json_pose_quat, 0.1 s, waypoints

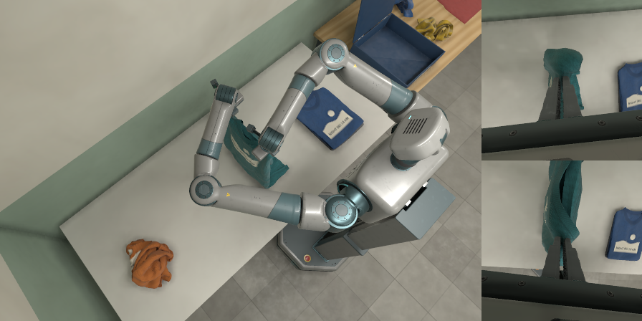R 437 192 1260, 18 -18 -97, -1 -98 18, 7. L 664 190 1260, 18 -17 -97, -1 -98 17, 6. Base. Camera 152 585 2425, 26 -23 -94, -68 -74 -1
{"right": {"position": [0.437, 0.192, 1.260], "rotation": [0.089, 0.992, 0.005, 0.091], "gripper": 0.007}, "left": {"position": [0.664, 0.190, 1.260], "rotation": [0.088, 0.992, 0.005, 0.091], "gripper": 0.006}, "base": [0.000, 0.000, 0.000]}

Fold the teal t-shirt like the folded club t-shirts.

{"right": {"position": [0.438, 0.197, 1.251], "rotation": [0.086, 0.992, 0.005, 0.088]}, "left": {"position": [0.664, 0.195, 1.251], "rotation": [0.086, 0.992, 0.005, 0.090], "gripper": 0.007}}
